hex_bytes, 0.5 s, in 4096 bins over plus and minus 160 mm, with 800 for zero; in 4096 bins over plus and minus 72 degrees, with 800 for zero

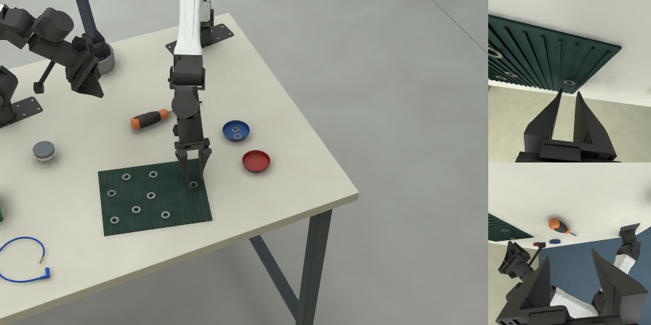R -338 1277 1427, 78 61 13, -22 8 97, 75. L -90 1367 1205, 13 72 -69, 98 1 19, 26. Camera 1398, 2 74 68, 100 -2 0

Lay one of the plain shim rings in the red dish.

80080080080080080000085F7CD84F800800800A47
